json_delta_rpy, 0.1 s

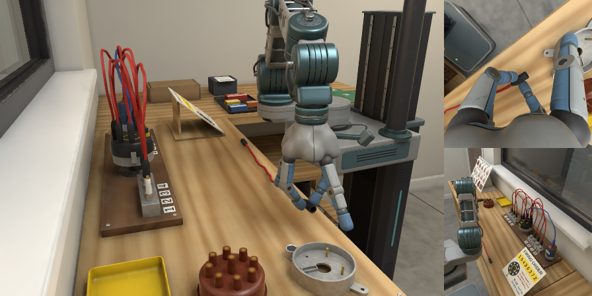R 379 404 920, 0 4 -100, 100 9 0, 9, tips 0 -13 157, 107 0 152, 0 15 157, -100 0 155. Base. Camera 755 963 1283, -32 -88 -36, -94 34 -2

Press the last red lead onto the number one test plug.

{"arm": {"position": {"x": 11.8, "y": -8.3, "z": 10.2}, "rotation": {"roll": 0.1, "pitch": -2.5, "yaw": 1.8}, "grip": 0.00}}
